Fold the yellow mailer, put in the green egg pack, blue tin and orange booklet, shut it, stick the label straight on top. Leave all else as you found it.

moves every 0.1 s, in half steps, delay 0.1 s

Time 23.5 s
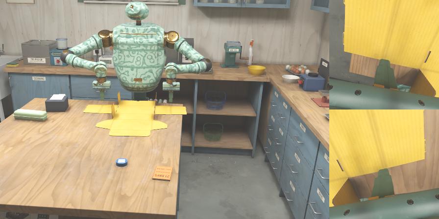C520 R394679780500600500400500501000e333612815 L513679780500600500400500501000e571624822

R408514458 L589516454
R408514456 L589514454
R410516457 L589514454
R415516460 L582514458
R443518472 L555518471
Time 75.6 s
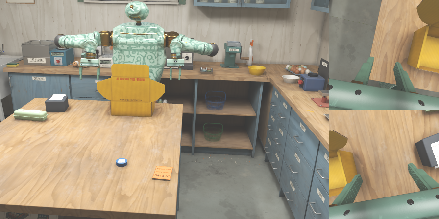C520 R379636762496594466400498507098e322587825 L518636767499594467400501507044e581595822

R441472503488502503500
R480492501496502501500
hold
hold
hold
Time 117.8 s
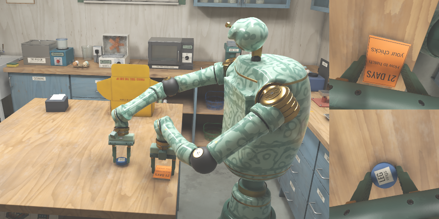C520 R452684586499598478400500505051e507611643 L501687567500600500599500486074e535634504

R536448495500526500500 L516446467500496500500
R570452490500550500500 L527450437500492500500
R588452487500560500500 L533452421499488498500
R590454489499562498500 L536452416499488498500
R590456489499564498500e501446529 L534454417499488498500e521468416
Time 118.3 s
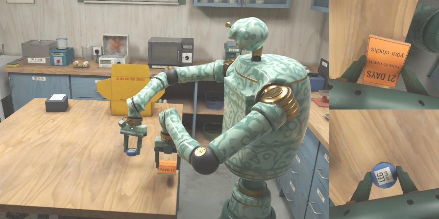C520 R464672585492597479406499535051e507601656 L505674556499600500600501491074e534627490

R590456489499564498500 L535454419499488498500
R588454489501562498500 L535452419499490498500
R588454489501562498500 L534452417499490498500
R590456489501562498500 L532452417499488498500
R590456489501562498500 L535452419499488498500e550460429
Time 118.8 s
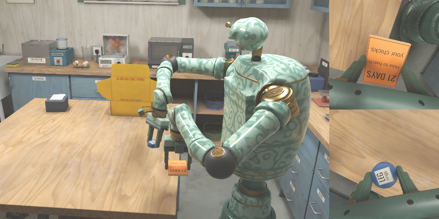C520 R490659582481597488446500584051e507587659 L515661532500600500600500503074e542617468

R590454489499564498500 L535452419500488500500
R584458490500560500500 L532456423500490500500
R553474497502536499500 L520472451498494499500
hold
R501500502501502498500
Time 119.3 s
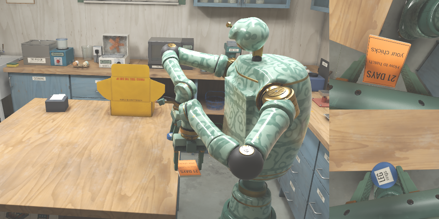C520 R509650580477597497488500599051e506572649 L523651515500600500599500511074e555607452

hold
hold
hold
hold
B500499500
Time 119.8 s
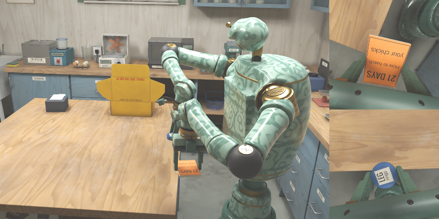C520 R509650580478597498489500599051e506571648 L523651515500600500599500511074e555606452

B499497500
L502498499 B499493499
B498489499
B497485499
B497481499
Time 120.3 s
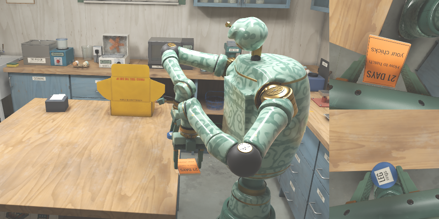C520 R509650584478597498489500599051e506571651 L523651519500600500599500511074e555606455

B496478498
B495475498
B495471498
B494467498
B493464498
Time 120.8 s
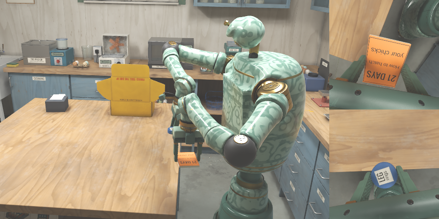C520 R510650598478597498490499599051e507571664 L523651533500600500599500510074e555606468

B493462497
B493459497
B492456497
B492453497
B491451497
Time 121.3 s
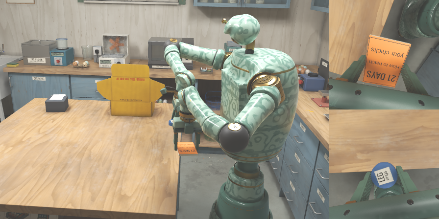C520 R511650621478597498491500600051e509571687 L524651556500600500600500509074e555606490

B491449496
B490448496
B490446496
B490444496
B490443496
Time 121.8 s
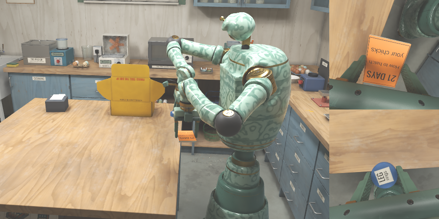C520 R514650652478597499492500600051e512571716 L525651586500600500600500508074e555606519

B489442496
B489441496
B489441496
B489441496
B489441496
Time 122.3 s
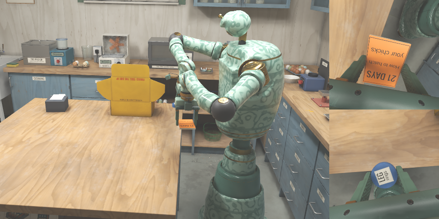C520 R516650682478597499493500600051e516571750 L527651616500600499600500506074e556606551

B489441496
B490442496
B490443496
B490444496
B489445496
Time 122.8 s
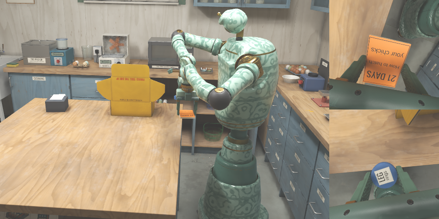C520 R520650719478597499495500600051e521571783 L530651653500600499600500505074e558606584

B490446496
B490448496
B491450497
B492452497
B492454497
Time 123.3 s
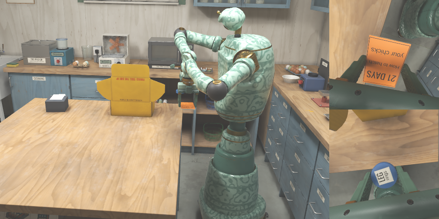C520 R524650748478597500496500600051e526571813 L533651682500600499600500503074e560606614

B492457497
B492460497
B493463497
B494466498
B495469498
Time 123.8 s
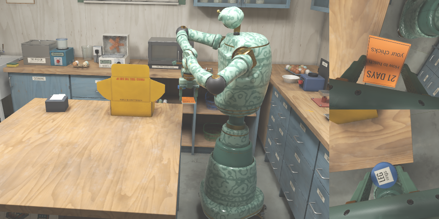C520 R527650770478597500497500600051e530571837 L535651704500600499600500502074e562606638

B495472498
B495476498
B496479499
B497483499
B498487499
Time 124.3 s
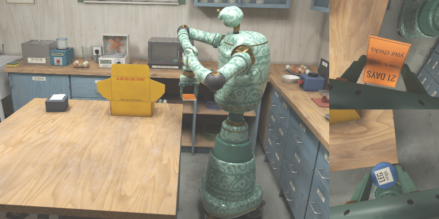C520 R529650785478597500498500600051e532571853 L537651719500600499600500501074e563606653

B498490499
B499494499
B500497500
B500497504
B500492511
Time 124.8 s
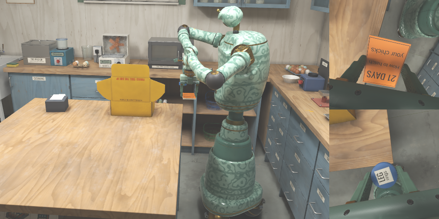C520 R530650790478597500498500600051e533571858 L537651724500600499600500501074e563606658

B501485518
B502479524
B502474531
B502469538
B503463544
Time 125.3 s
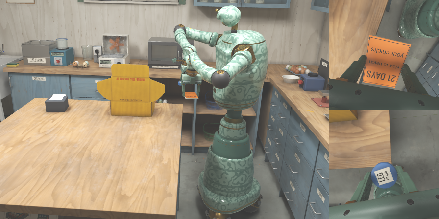C520 R528650792478597498490500599051e526571859 L541651727500600500599500510074e571606662

B504458549
B505454555
B505450560
B506447564
B506444567
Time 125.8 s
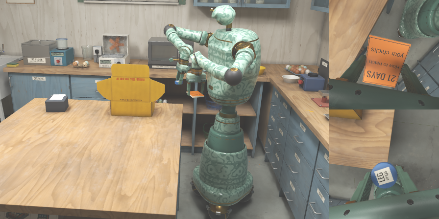C520 R522650797479597494470500595051e508571862 L548651735500600500595500530074e590606678

B507441571
B507438574
B508437576
B508436577
B508435577
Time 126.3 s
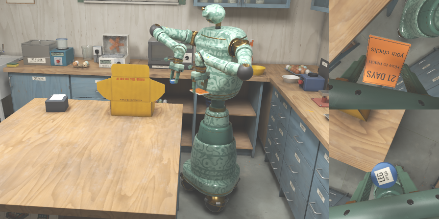C520 R514650801481597488445500583051e483571861 L556651749500600500584500555074e611606704

B507435577
B507436577
B508437576
B508438574
B507440572
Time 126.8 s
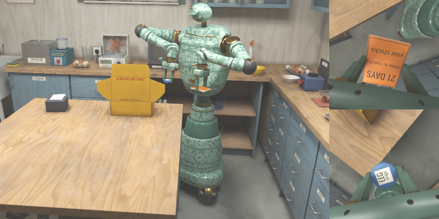C520 R505650803485597483425500566051e457571851 L559651764500600500567500575074e625606739

B506443569
B506446565
B505449560
B504453555
B504458550
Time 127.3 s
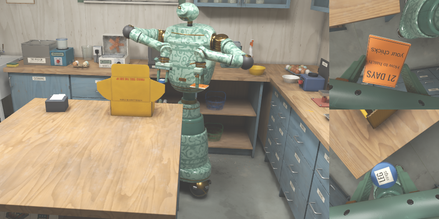C520 R495650803490597480410500544051e438571838 L557651780500600500544500590074e628606771

B504462545
B503467540
B502473533
B502479526
B501484519
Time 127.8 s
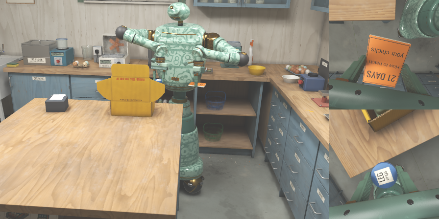C520 R490650801493597479404500529051e427571826 L555651788501600500530500595074e626606791

B500489512
hold
hold
hold
hold
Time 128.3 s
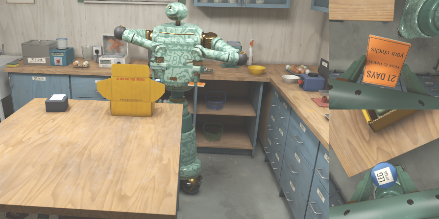C520 R489650801494597479404500527051e425571823 L554651790501600500527500596074e625606796

hold
hold
hold
hold
B500498501
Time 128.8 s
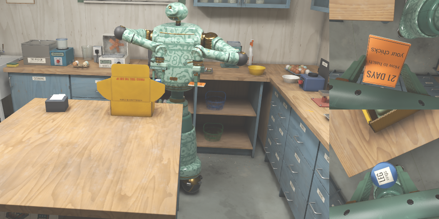C520 R489650801494597479404500527051e425571823 L554651790501600500527500596074e625606796

B502490504
B504478510
B506466516
B508456520
B510448523
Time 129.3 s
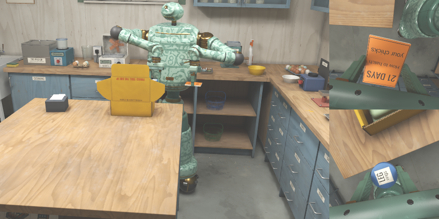C520 R481650801494597478403499523051e418571821 L547651791500600500524500597074e619606800

B512443526
B512440528
B512439528
B512441526
B511445524
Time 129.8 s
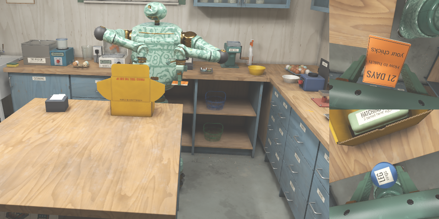C520 R460650798496597478401500514051e394571812 L526651795501600500515500599074e596606810

B509453522
B507462518
B505473512
B503485507
hold
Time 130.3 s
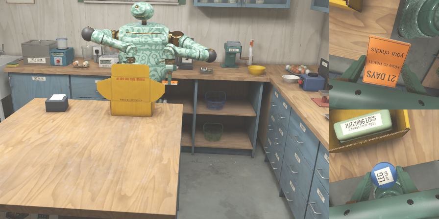C520 R442650794498597478400500507051e375571804 L509651796501600500508500600074e577606816

hold
hold
hold
hold
hold
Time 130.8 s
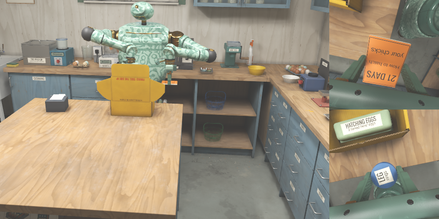C520 R442650794498597478400500507051e375571803 L508651796500600500507500600074e576606817

hold
R525506469 L499506465
R547512434 L494514429
R557516417 L493518411
R557514417 L495518410
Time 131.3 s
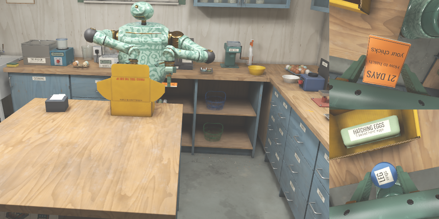C520 R448652785498598478400499507051e379573801 L508653786501600501507499600074e574608815

R556514421 L494516415
R554512428 L494516421
R533508454 L497510449498498501500e474518488
R512502482
L500498500498500501500
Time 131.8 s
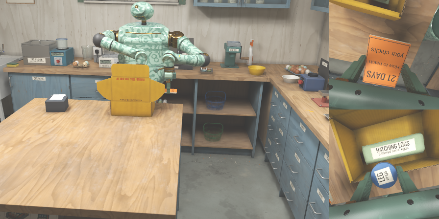C520 R460655768498598478400499507051e394580798 L507657768500600501506499600074e565612809

hold
hold
hold
hold
R496500460 L499498502
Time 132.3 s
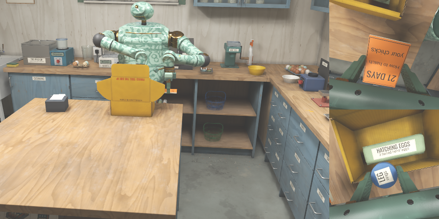C520 R461655768498597478400500507051e394580798 L507657768500600500507500600074e565612809

R495502417
R494504398
R493504403
R494514423498500499500
R496528445
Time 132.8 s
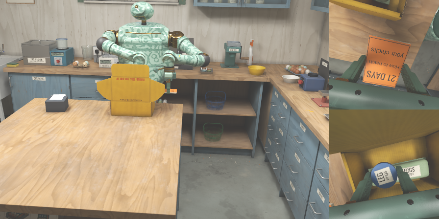C520 R459656747498598478400499507051e399586797 L507657768500600500507500600074e565612809

R498546469
R499562490
R500578500
R501584502
R501580502
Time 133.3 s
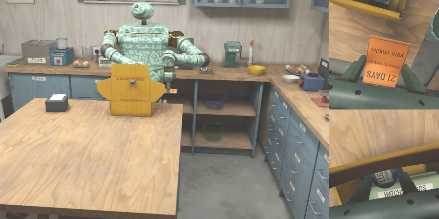C520 R459672741499598478400500507051e405597798 L507657768500600500507500600074e565612809

R501568502
R501548502
R501530502500500500509
R501514502
hold
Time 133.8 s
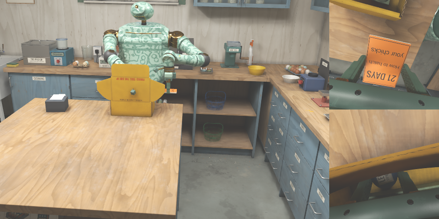C520 R459686741498597478400500507051e410608800 L507657768500600500507500600074e565612809

hold
hold
R496504501
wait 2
R498490501
R498472501
